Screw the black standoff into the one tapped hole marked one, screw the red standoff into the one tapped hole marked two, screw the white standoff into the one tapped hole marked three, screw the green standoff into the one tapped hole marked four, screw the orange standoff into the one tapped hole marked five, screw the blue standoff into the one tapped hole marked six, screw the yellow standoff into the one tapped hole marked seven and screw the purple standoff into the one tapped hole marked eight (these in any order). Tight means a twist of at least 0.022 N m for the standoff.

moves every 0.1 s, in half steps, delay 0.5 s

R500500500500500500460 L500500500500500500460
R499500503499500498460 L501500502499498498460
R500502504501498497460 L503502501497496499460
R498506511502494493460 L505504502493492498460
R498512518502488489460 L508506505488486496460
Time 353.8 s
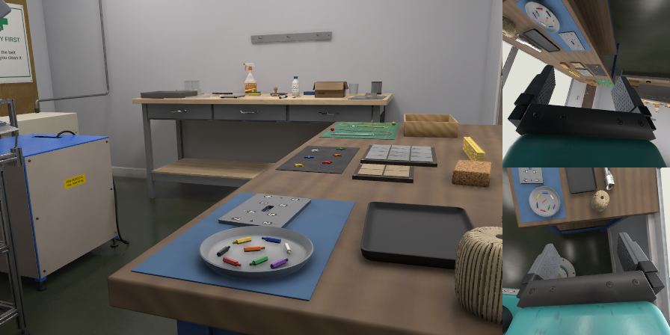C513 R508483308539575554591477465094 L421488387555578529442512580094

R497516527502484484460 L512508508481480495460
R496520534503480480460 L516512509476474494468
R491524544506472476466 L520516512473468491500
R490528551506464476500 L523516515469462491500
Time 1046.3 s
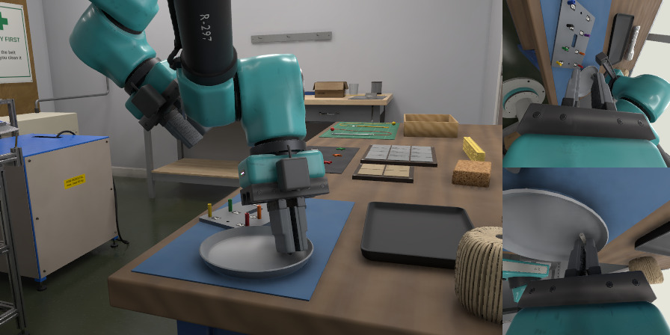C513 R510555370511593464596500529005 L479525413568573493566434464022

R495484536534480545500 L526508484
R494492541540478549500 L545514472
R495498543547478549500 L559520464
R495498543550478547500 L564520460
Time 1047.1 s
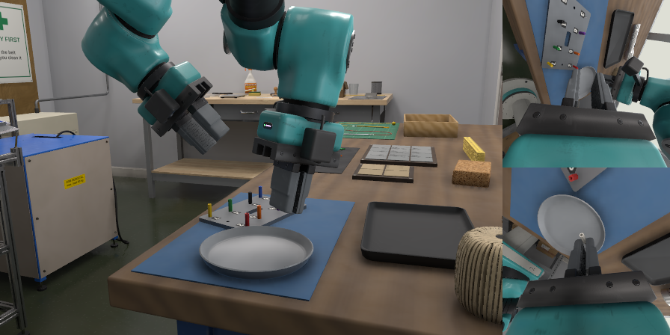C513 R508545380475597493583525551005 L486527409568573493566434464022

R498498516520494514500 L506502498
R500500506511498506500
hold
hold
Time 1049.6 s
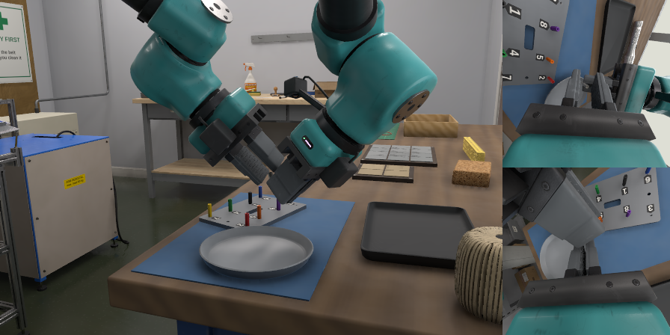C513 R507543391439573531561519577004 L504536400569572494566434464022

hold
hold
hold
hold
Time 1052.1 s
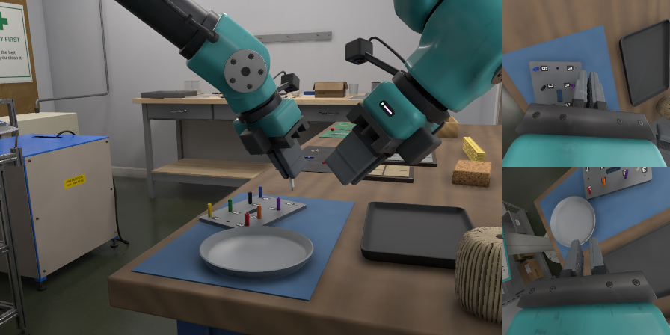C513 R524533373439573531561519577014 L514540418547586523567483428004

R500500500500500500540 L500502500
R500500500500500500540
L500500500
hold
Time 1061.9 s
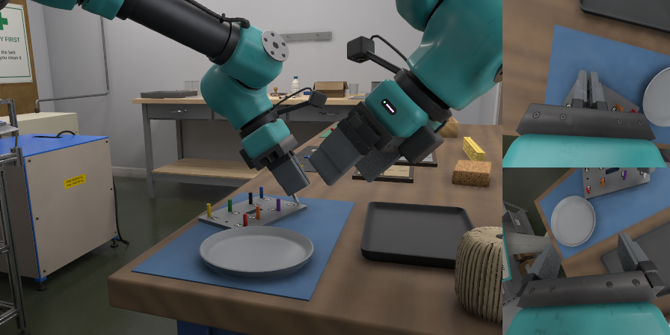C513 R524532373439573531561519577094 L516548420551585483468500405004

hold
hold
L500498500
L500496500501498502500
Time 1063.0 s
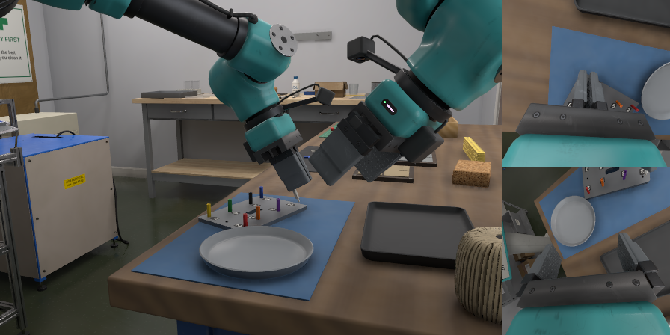C513 R524532373439573531561519577094 L516546420547587484468500405004

L499500503504450499500
L501502502503454497500
L501500502502456495500
L499500503504460494500
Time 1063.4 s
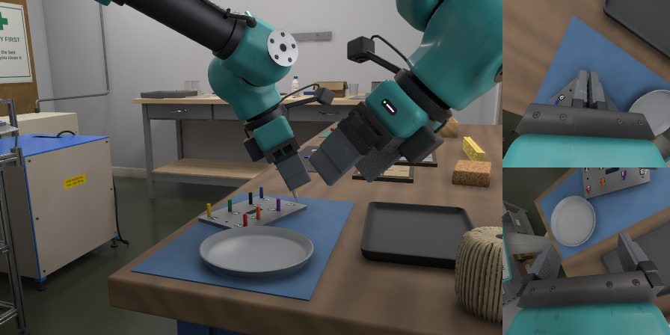C513 R524532373439573530561519577094 L516546421546589500501499400004

L500500500502470495500
L502502499500482496500
hold
L498500501
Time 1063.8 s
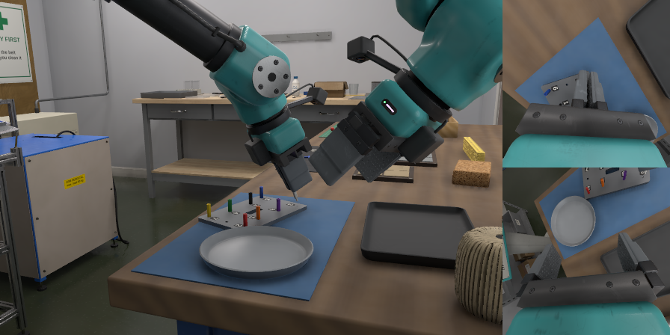C513 R524532373439573530561519577094 L516546421541589520542501409004

hold
hold
hold
hold
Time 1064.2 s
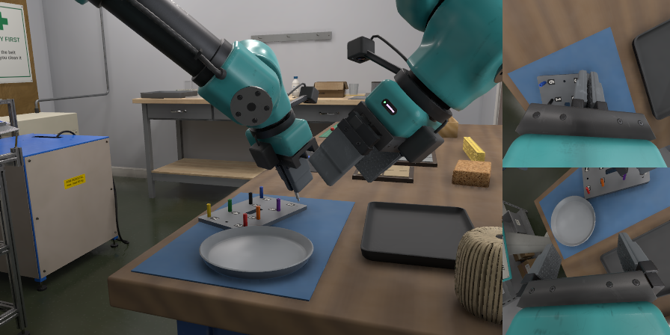C513 R524532373439573531561519577094 L516546421539587531562501421004

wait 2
L497502497
L494504496
L494504496
L496504495
L500504500
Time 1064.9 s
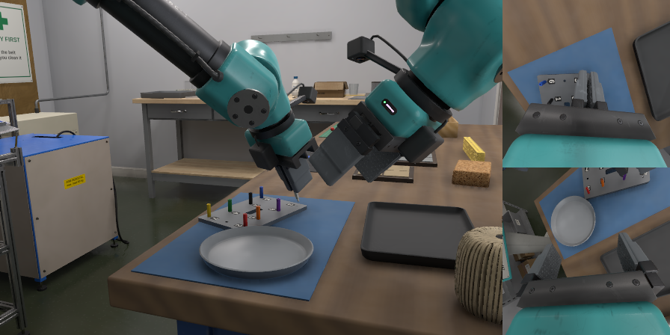C513 R524532373439573531561519577094 L516546421539587531562500422004

L501504504
L503502503
L503502503
L503504503
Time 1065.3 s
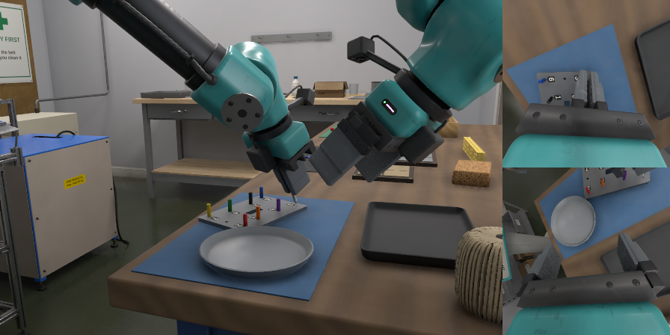C513 R524532373439573531561519577094 L515547420539587531562500422004

L503504503
L503502503
L500500500
L501500502
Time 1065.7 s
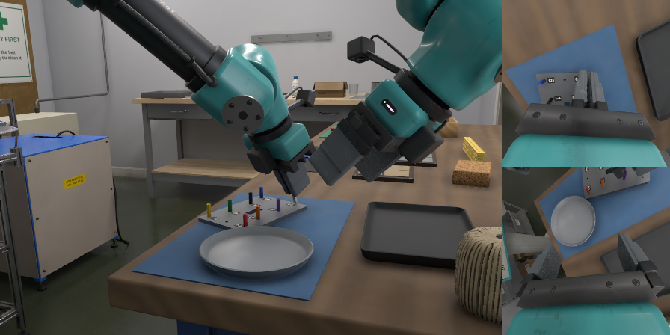C513 R524532373439573531561519577094 L516548421539587531562500422004

hold
hold
hold
hold
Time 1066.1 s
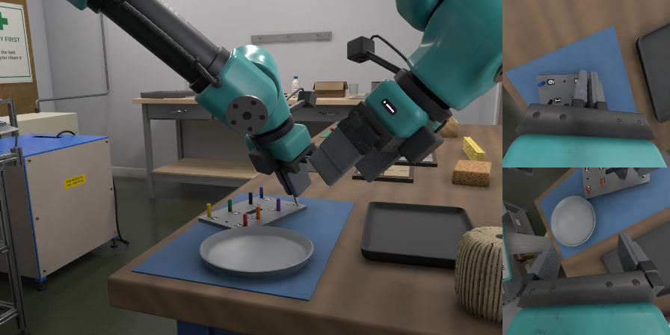C513 R524532373439573531561519577094 L516548421539587531562500422004

L503502501498512505500
L503502501494524511500
L502504499492534512500
L503502497495542508500
L503502497498548505500
L499502496502548493500
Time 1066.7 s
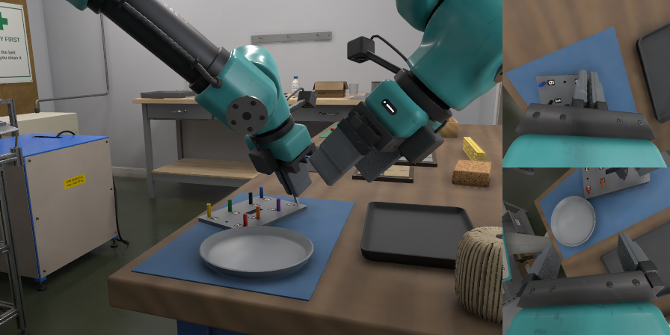C513 R524532373439573531561519577094 L516548422539587531562500422004

L495500498504546481500
L494500500504544477500
L494502500501546480500
L494502500501550485500
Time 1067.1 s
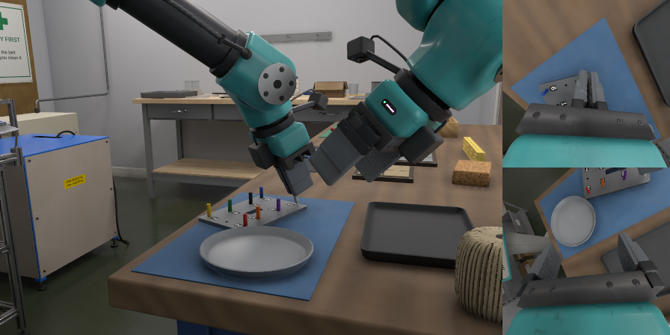C513 R524532373439573531561519577094 L517548421538591518541500409005

L496502501501552491500
L500504500503546507500
L503502501505536518500
L501498502505518513500
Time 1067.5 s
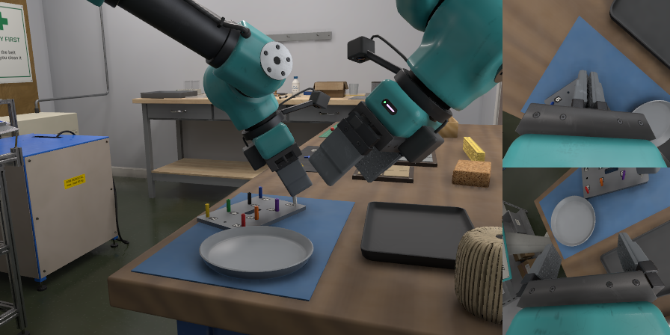C513 R524532373439573531561519577094 L516548420552586504507500400004

L501494502
L500494500
hold
R500500500
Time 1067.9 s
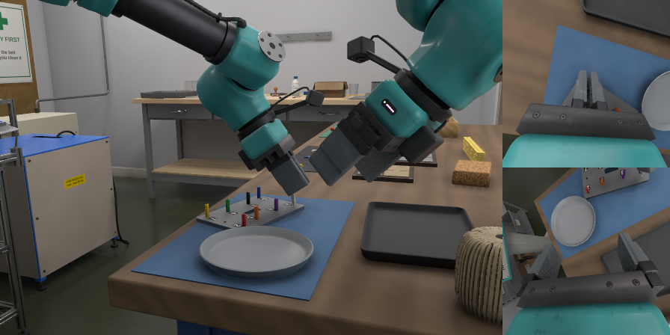C513 R524532373439573531561519577094 L516548420553583484471501404004

hold
hold
L500504500
L500506500500500500510
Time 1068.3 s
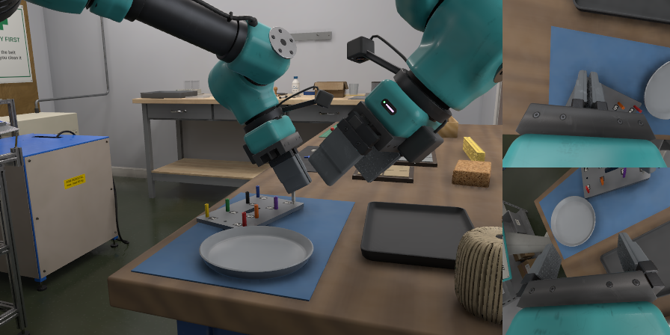C513 R524532373439573530561519577094 L516547420547586482463501407004

L500506500500500500508
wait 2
L500500500500496500500
L501500502500482500500
L501500504501466502500
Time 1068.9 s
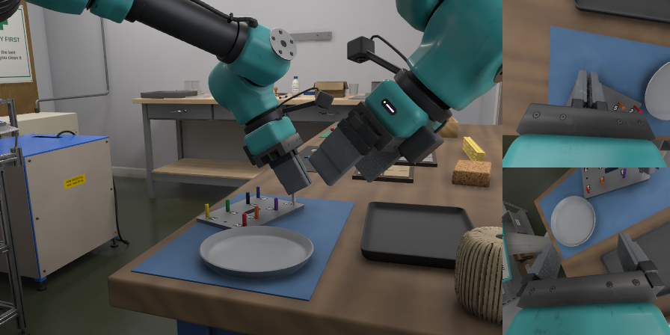C513 R524532373439573531561519577094 L516548420547586482464501407008

L500500504500454504500
L499500503500446506500
L500500504500444506500
L500502504499444509500
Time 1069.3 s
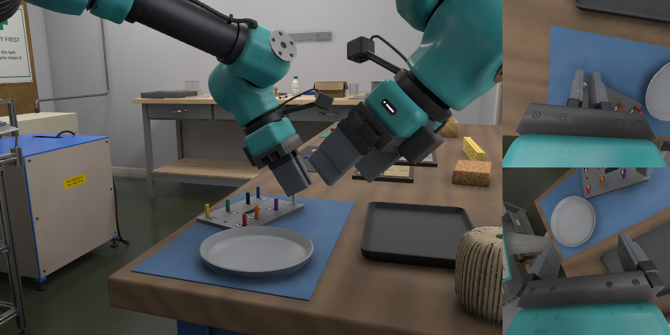C513 R524532373439573531561519577094 L516548420547586483464501407012

L497504503497444514500
L497504503494446517500
L497506503493444520500
L496506501488430524500
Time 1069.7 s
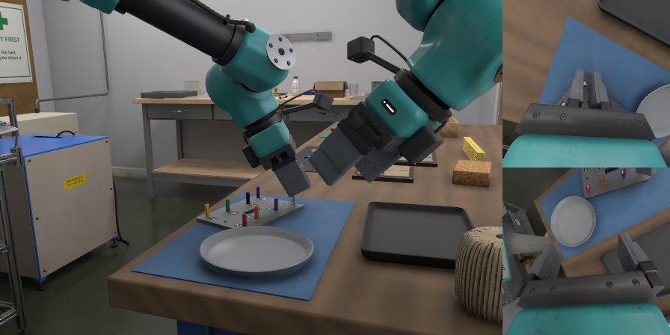C513 R524532373439573530561519577094 L516549421548588499497500400012

L494508500478412528500
L492508501473400525500
L494508496471400520500
L498506494474400510500
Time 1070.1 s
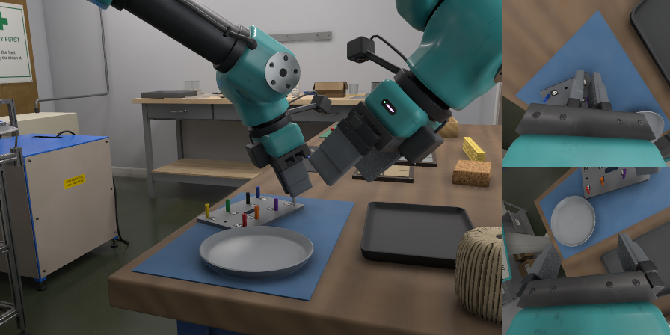C513 R524532373439573531561519577094 L516549422539591513532499405012

L499506496480398503500
L499502498489398500500
L500502500496402500500
L500500500500402500500
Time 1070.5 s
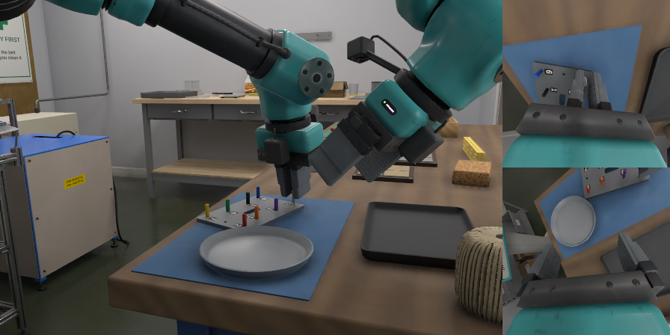C513 R524532373439573531561519577094 L514551422509599513585499447012

L500500500500400500500
L500500500500400500500
L500500500500400500500
L500500500500400500500
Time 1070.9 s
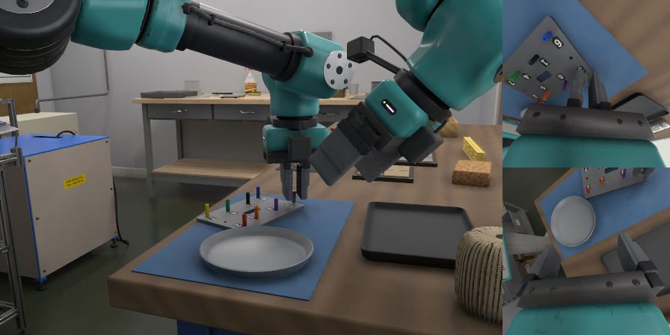C513 R524532373439573531561519577094 L514552421500600501599500512012

L500500500500402500500
L500500500500420500500
L500500500500444500500
L500500500500470500500
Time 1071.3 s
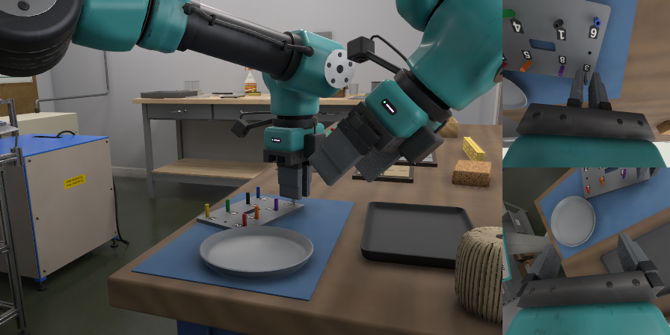C513 R524532373439573531561519577094 L514551421500600500557500582012

hold
hold
hold
hold
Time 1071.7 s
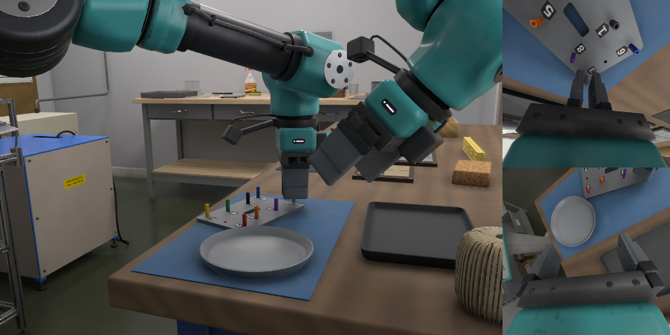C513 R524532373439573531561519577094 L514551421500600500491500600012

hold
L500500500500502500496
L500500500500518500500
L500500500500542500497
L500500500500570500500
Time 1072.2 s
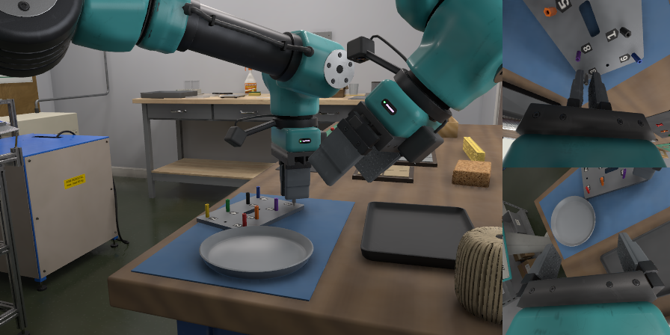C513 R524532373439573531561519577094 L514551421500600500477500597012

L500500500500592500500
L501500502500604500500
L501500502500606500500
L500500500500606500500
L500500500500606500500
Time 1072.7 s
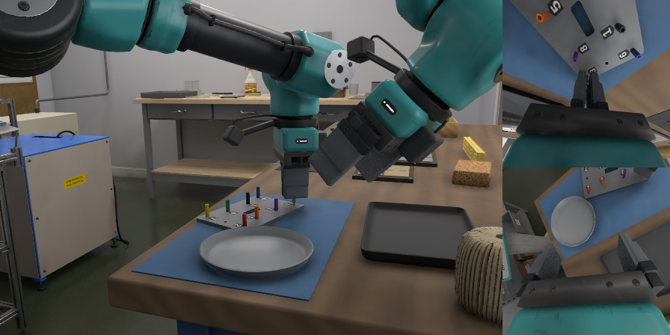C513 R524532373439573531561519577094 L514551421500600500493500600005

L500500500500604500500
L500500500500604500500
L500500500500604500500
L502500499500604500500
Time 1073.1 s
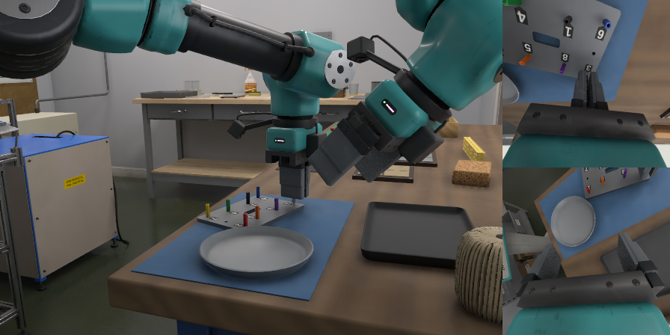C513 R524532373439573531561519577094 L514551421500600500562500578005

L502500499500604500500
L500500500500606500500
L500500500500606500500
L500500500500602500500
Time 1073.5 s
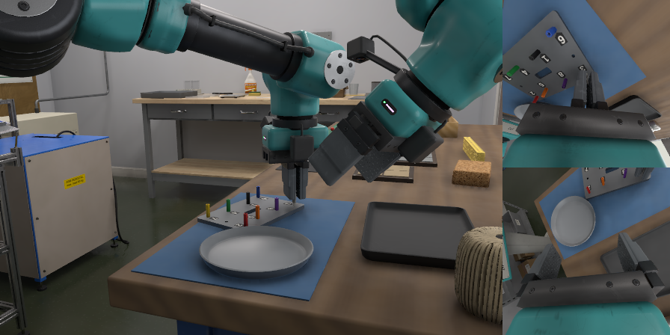C513 R524532373439573531561519577094 L514552421500600500600500510005

L500500500498604501500
L500500500498604501500
L501500502500604500500
L500500500500606500500
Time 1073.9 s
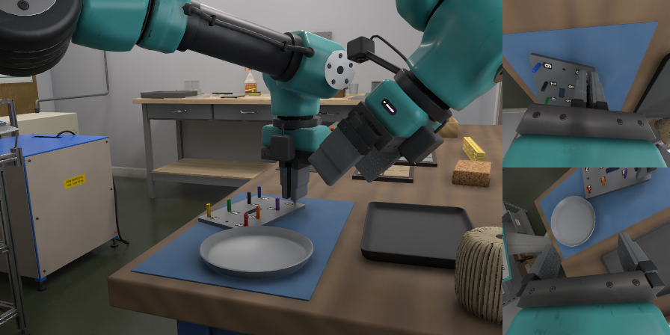C513 R524532373439573531561519577094 L514552421500600501582500443005

L500500500500606500500
L500500500500604500500
L500500500500604500500
L500500500500606500500
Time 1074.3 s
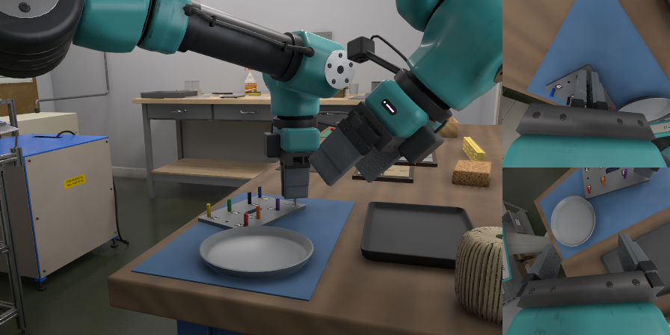C513 R524532373439573531561519577094 L514552421500600500508500400005

L500500500500606500500
L500500500500606500500
L500500500500604500500
L500500500500604500500
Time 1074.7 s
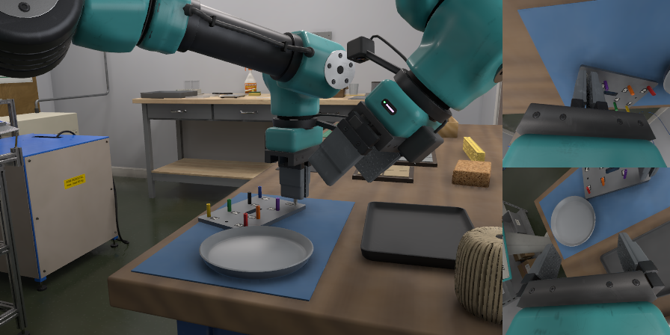C513 R524532373439573531561519577094 L514552421500600500434500425005

L499500498500604500500
L497500499500586500500
L498500501500560500500
L500500500498536501500
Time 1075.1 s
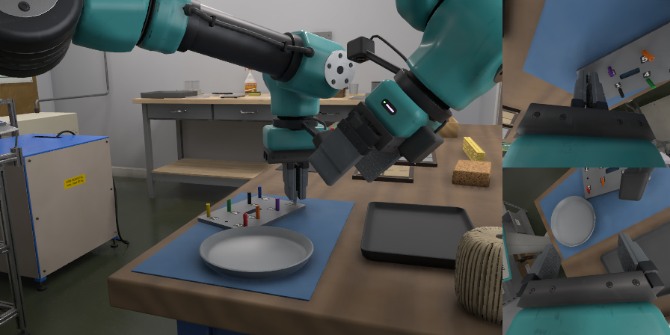C513 R524532373439573531561519577094 L514552421500600501400500495005

hold
L500500500500502500500
hold
L500500500500500500510
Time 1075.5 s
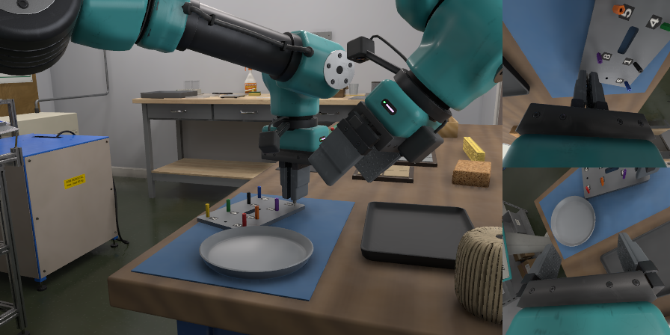C513 R524532373439573531561519577094 L514552421501600501423500564005

L500500500500486500507
L500500500500466500500
L500500500500438500500
L500500500500412500500
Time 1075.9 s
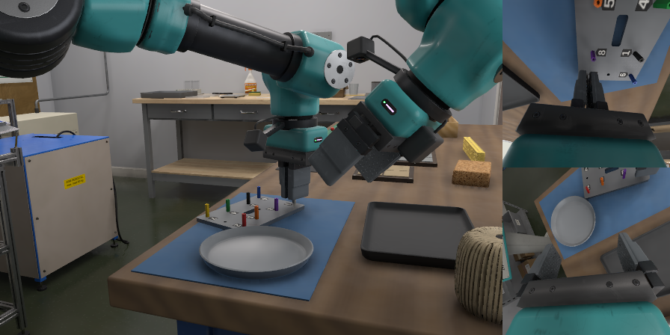C513 R524532373439573531561519577094 L514552421500600500434500575005

L500500500500400500500
L500500500501394502500
L500500500501396502500
L500500500500394500500
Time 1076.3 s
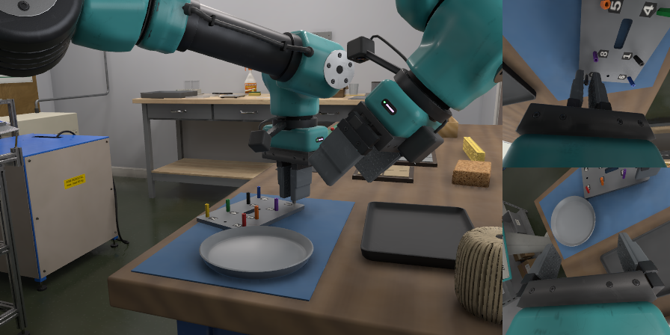C513 R524532373439573531561519577094 L514552421501600500429500570012

L500500500500396500500
L500500500500396500500
L500500500500394500500
L500500500500394500500
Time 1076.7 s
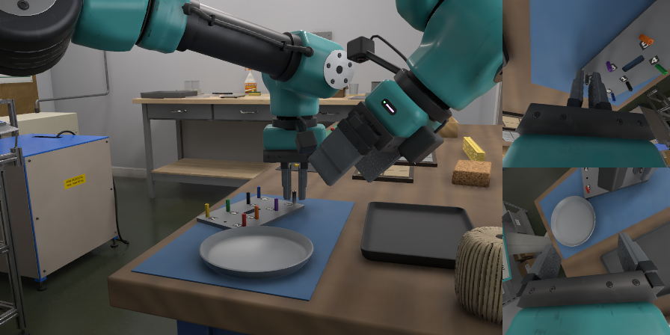C513 R524532373439573531561519577094 L514552421500600500400500501012

L500500500500394500500
L500500500500396500500
L500500500500396500500
L500500500500394500500
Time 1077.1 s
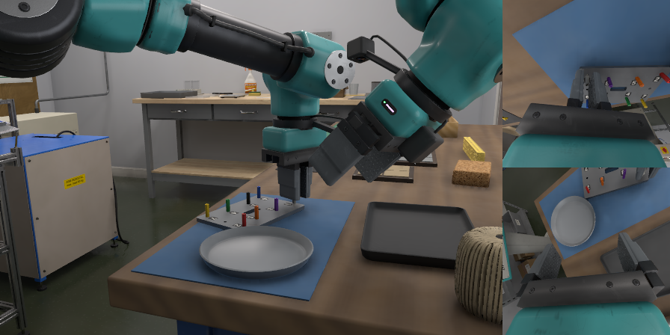C513 R524532373439573531561519577094 L514552421500600500429500430012

L500500500500394500500
L500500500500394500500
L500500500500394500500
L500500500500396500500
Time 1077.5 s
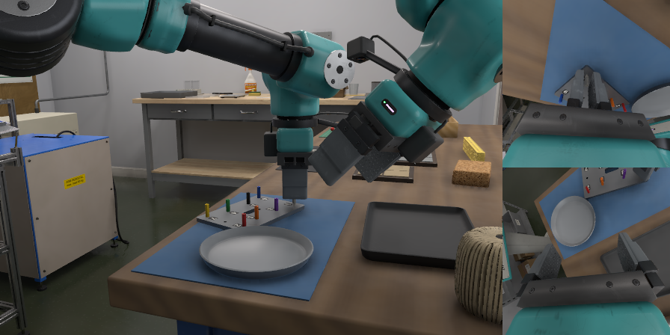C513 R524532373439573531561519577094 L514552421500600500501500400012

L500500500500396500500
L500500500500394500500
L500500500500396500500
L500500500500396500500
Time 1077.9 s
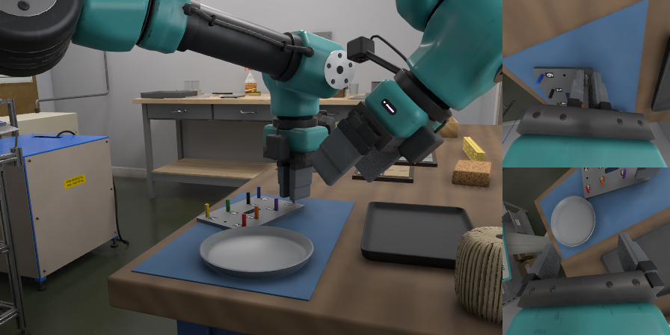C513 R524532373439573531561519577094 L514552421500600500572500431012

L500500500500394500500
L500500500500396500500
L500500500500396500500
L500500500500394500500
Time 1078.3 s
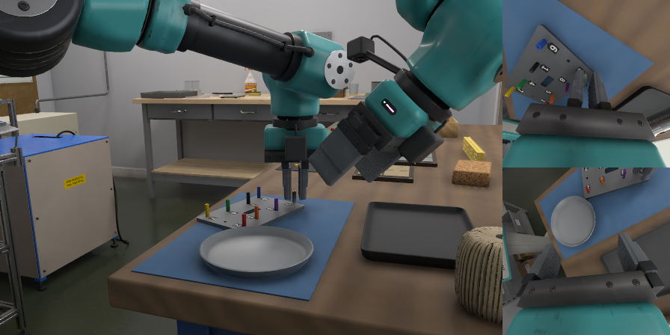C513 R524532373439573531561519577094 L514552421500600500600500494012

L500500500500394500500
L500500500500406500500
L500500500500432500500
L500500500500464500496
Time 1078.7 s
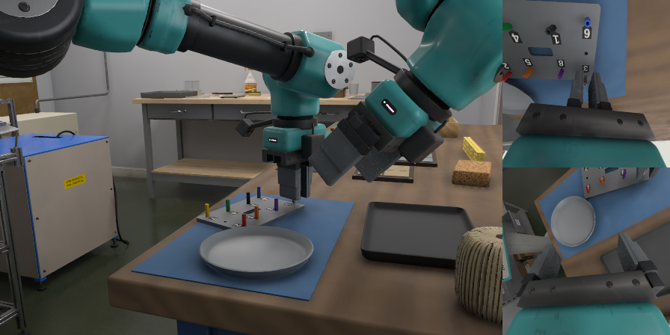C513 R524532373439573531561519577094 L514552421500600500567500574012

L500500500500508500500
L500500500500548500497
L500500500500580500500
L501500502500600500500
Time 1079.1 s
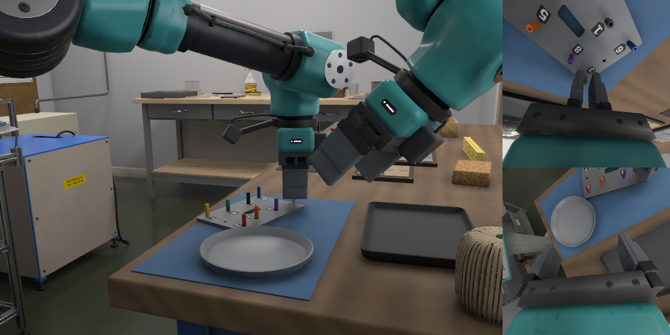C513 R524532373439573531561519577094 L514552421500600500497500600012

L501500502500604500500
L500500500500606500497
L500500500500606500500
L500500500500606500500
